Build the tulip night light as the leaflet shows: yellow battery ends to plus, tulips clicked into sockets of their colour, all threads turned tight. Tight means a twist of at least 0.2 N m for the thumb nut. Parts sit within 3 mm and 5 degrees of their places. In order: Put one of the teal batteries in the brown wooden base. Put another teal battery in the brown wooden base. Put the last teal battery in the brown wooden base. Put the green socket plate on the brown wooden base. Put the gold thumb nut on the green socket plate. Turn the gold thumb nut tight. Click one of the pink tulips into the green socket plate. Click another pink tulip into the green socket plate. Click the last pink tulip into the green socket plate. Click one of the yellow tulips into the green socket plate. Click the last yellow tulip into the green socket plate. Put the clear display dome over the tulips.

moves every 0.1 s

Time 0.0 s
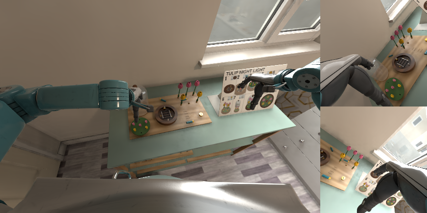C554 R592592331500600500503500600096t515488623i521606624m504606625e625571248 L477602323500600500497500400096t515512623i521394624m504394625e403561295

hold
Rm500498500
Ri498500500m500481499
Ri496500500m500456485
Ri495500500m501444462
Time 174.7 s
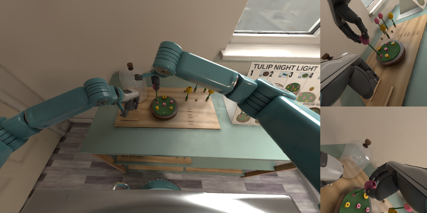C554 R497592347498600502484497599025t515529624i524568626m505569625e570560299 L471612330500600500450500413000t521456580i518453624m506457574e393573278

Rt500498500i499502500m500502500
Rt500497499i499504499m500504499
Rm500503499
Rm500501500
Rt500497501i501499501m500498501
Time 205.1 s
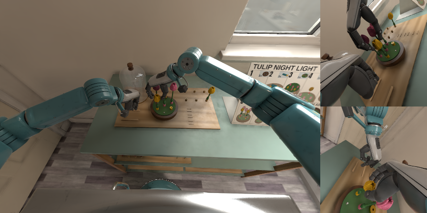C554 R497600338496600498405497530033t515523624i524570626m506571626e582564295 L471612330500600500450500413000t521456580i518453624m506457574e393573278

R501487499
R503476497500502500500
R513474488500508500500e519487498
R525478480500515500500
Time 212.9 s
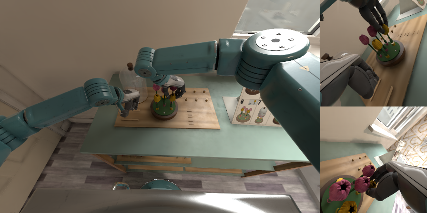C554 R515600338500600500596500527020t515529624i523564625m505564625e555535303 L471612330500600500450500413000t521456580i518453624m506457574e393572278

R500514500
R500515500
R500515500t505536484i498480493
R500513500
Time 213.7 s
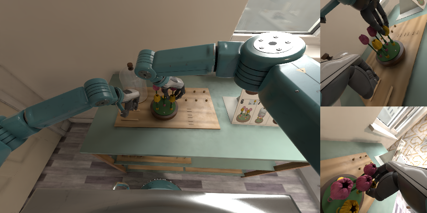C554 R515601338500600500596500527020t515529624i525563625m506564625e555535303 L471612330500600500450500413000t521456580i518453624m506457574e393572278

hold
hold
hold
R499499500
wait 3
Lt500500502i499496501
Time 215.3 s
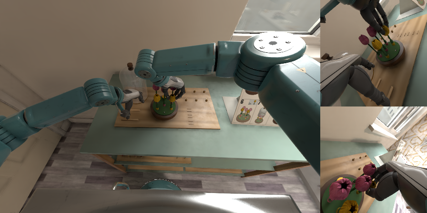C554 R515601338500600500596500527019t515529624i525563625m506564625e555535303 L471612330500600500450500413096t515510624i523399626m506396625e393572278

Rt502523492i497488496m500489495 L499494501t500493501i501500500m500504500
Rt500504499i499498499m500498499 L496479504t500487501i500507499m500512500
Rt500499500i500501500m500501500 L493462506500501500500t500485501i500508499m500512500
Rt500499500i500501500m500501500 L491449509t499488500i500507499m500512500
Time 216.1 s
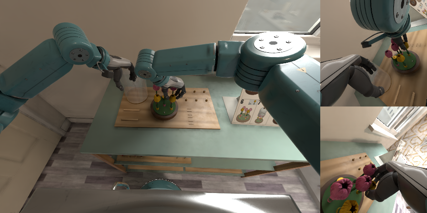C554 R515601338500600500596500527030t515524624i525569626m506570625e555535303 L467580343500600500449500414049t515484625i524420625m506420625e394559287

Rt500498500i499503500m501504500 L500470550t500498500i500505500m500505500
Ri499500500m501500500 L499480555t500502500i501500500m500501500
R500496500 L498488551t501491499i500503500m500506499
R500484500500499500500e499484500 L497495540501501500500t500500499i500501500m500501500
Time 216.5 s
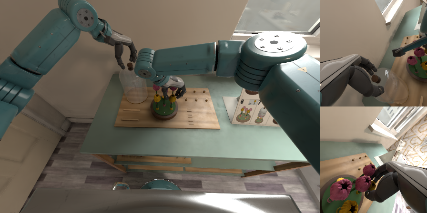C554 R515599338500600500596500527033t515523624i524570626m507571625e555535303 L466572364500600499448500415042t515481624i524424625m506425625e404552296

R503477499500494500500e506473499 L498499527t500495499i499503499m500503499
R509482497500483500500e519475499 L498500515t500502500i500501500m500499500
R515491496499473500500e533481498 L499500507i500500501
R520496496500465500500e542484496 Li500499501
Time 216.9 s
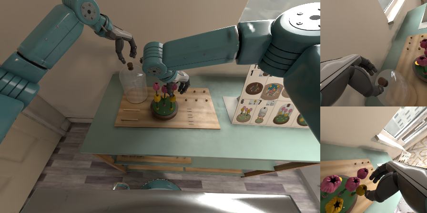C554 R518593337500600500588500548032t515523624i524570626m507571625e562525303 L466571370500600500447500415041t515481624i524425625m506425625e409550299

R521498496500461500500
R522500495500460500500
R524501497500460500500
R525501498500460500500
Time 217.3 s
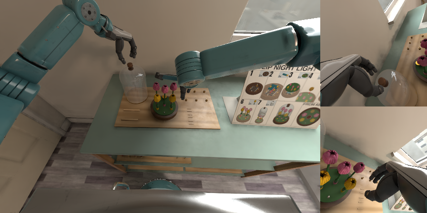C554 R529593335500600501540499592032t515523624i524570626m507571625e584521298 L466572370500600500448500415043t515482624i523425626m506424625e409550299

R525502498499460500500
R525502499499460500500
R527503500500460500500
R528504500500460500500e546502464
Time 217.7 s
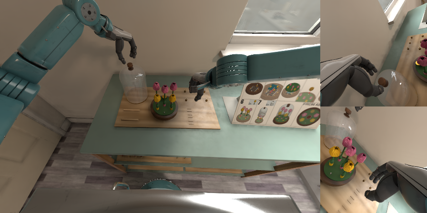C554 R540594334500600500482500598032t515523624i524570626m507571625e607522286 L466572370500600500448500415043t515482624i523425626m506424625e409550299

R528504500500462500500e534498468
R525503501500466500500e525498475
R522503501500469500500
R518503502500474500500
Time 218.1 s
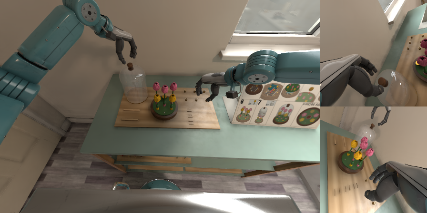C554 R550596334500600500438500579032t515523624i524570626m507571625e618522274 L466572370500600500448500415043t515482624i523425626m506424625e409550299

R514501502500479500500
R509501501500486500500
R505501500500492500500
hold
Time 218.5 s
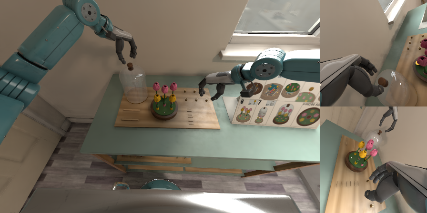C554 R554596335500600500425500567032t515523624i524570626m507571625e620523272 L466572370500600500448500415043t515482624i523425626m506424625e409550299

R501500500500499500500
hold
hold
hold
L500508500
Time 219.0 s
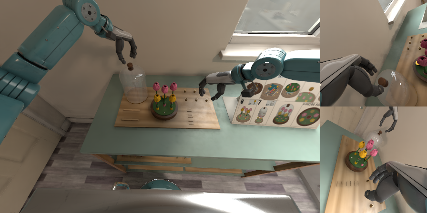C554 R554596335500600500425500566032t515523624i524570626m507571625e621524272 L466572370500600500448500415043t515482624i523425626m506424625e409550299

L501516500
L500519500
L500515500
L500509500
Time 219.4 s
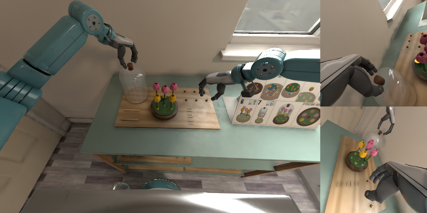C554 R554596335500600500425500566032t515523624i524570626m507571625e621524272 L466578370500600500448500415043t515482624i523425626m506424625e408554298

L500503500
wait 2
Lt500498500i500504499m500502500
Lt500496500i500507499m500504500
hold
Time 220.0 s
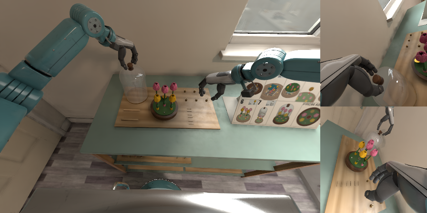C554 R554596335500600500425500566032t515523624i524570626m507571625e621524272 L466579370500600500448500415040t515481624i523427625m506425625e408554298

Lt500496500i500504500m500504500
Lt500497500i500504500m500504500
Lt500497500m500504500
Lt500497500i500504500m500504500
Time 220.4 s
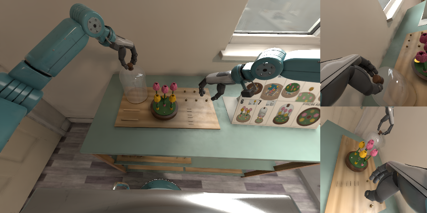C554 R554596335500600500425500566032t515523624i524570626m507571625e621524272 L466579370500600500448500415029t516476624i523433625m506431625e408554298

Lt499497500i500504500m500504500
Lt499496500i500504500m500504500
Li500499500m500504500
Lt500496500m500504500
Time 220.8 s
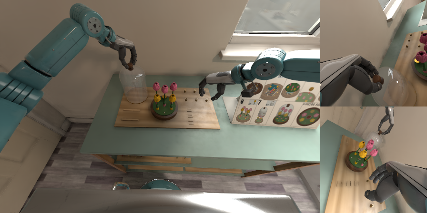C554 R554596335500600500425500566032t515523624i524570626m507571625e621524272 L466579370500600500448500415022t515473624i524435625m506436625e408554298

Lt500501500m500501500
Lt501487497i499508498m500505498
Lt503474491i498515496m499512495
L500498500t504464484i498519494m499517492
L500487500t503471488i498514495m499513494e500490503
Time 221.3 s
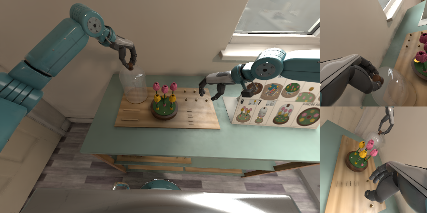C554 R554596335500600500425500566032t515523624i524570626m507571625e621524272 L466579370500600500448500415017t515470624i524437625m506438625e408554298

L500474500t503473489i498514495
L500466500t503471488i497516494m500515493
L501464499t504468485i497519493m500516492
L500464500t504466484m500517492
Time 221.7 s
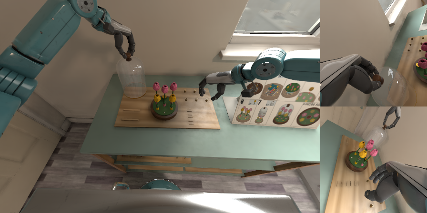C554 R554596335500600500425500566032t515523624i524570626m507571625e621524272 L466565370500600501448501415017t515469624i524437625m506438625e409547299

L500465500
L500465500
L500464500
L501465499
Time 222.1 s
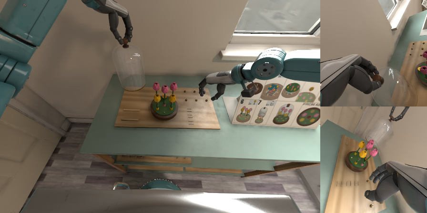C554 R554596335500600500425500566032t515523624i524570626m507571625e621524272 L466550370500600500447500415017t515469624i525437625m507437625e412539302

L502466498
L511467492
L522468484
L533471476
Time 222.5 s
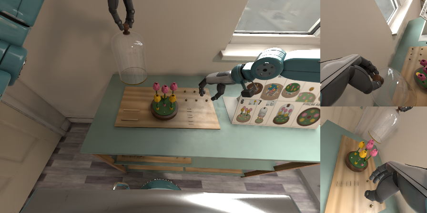C554 R554596335500600500425500566032t515523624i524570626m507571625e621524272 L472537365500600500448500415017t515469624i525437625m507437625e416531303

L540474472e518481504
L545480470e521484504
L548487470e524488504
L550495472
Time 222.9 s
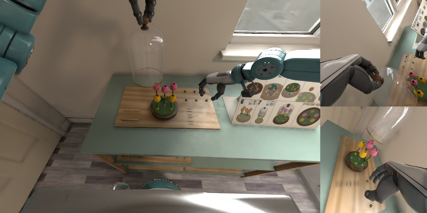C554 R554596335500600500425500566032t515523624i524570626m507571625e621524272 L491530352500600501448501415017t515469624i525437625m507437625e425525305

L548500474e526491503
L537502479499500500500e519489501
L525501486e510491499
L514501493
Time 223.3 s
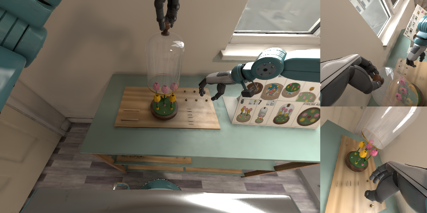C554 R554596335500600500425500566032t515523624i524570626m507571625e621524272 L506530344500600500448500415017t515469624i525437625m507437625e433521305

L507500497
Lt505466484i496520492m498518491
hold
L500499499
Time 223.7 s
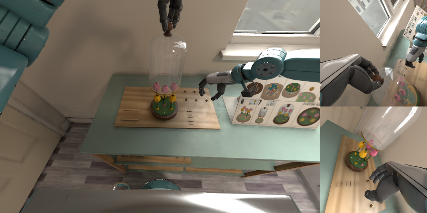C554 R554596335500600500425500566032t515523624i524570626m507571625e621524272 L507531344500600500448500415016t515469624i525437625m505438625e434520305

hold
hold
hold
L499508500501500499500
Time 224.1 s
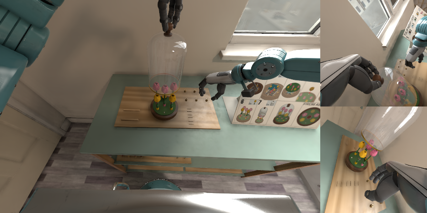C554 R554596335500600500425500566032t515523624i524570626m507571625e621524272 L507531344500600500448500415016t515469624i525437625m505439624e434521305

L499518499502500498500
L499526499502500498500
L499530500
L500532500
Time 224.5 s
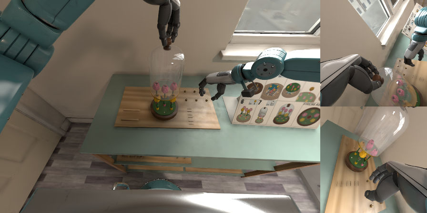C554 R554596335500600500425500566032t515523624i524570626m507571625e621524272 L506543344502600502448503415016t515469624i525437625m505439624e430528306

L500532500
L500532500
L500532500
L500532500
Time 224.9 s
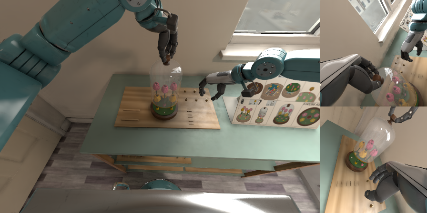C554 R554596335500600500425500566032t515523624i524570626m507571625e621524272 L506557344502600502448503415016t515469624i525437625m505439624e428537306

L500531499
L500527499
L500523500t504467485i495521491m501516492e496510498
L500517500
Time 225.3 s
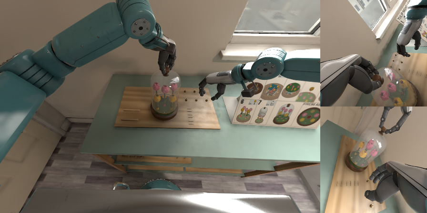C554 R554596335500600500425500566032t515523624i524570626m507571625e621524272 L507567344502600502448503415016t515469624i524437625m505439624e426544305

L500512500
L500509500
L500507500
L500504500
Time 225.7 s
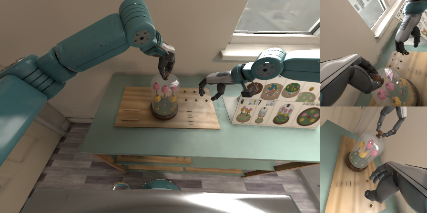C554 R554596335500600500425500566032t515523624i524570626m507571625e621524272 L507572344502600502448503415017t516469624i522437625m506439624e425547305

L500502500
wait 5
L500502499t501482494i499511497m500508497
Lt500501500i500501500m500501500
Li500499500m500499500
Lt500501500i499498500m500498500
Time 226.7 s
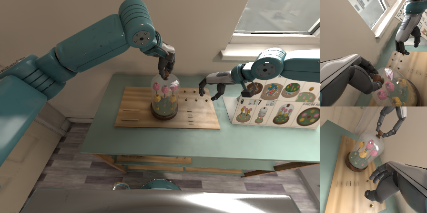C554 R554596335500600500425500566032t515523624i524570626m507571625e621524272 L506572344503600502448503415020t516472624i523435626m506438625e425547305

Lt500501500i499498500m500498500
Lt500502500i499498500m500497500
Lt500509500i500492500m500491500
Lt500510500i501488499m500487500
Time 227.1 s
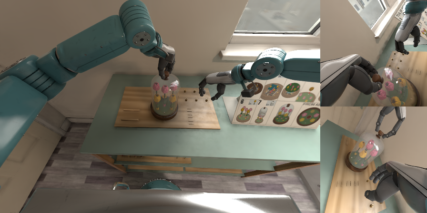C554 R554596335500600500425500566032t515523624i524570626m507571625e621524272 L506573344502600502448503415027t516474624i522431626m506433625e425547305

Li502492499m500490500
Li501498500m500496500
Li501501500
Lm500501500
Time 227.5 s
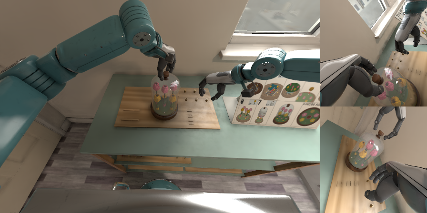C554 R554596335500600500425500566032t515523624i524570626m507571625e621524272 L506573344502600502448503415043t516482624i524424625m506424625e425547305

L500493500
L499480500
L492475496
L479480488
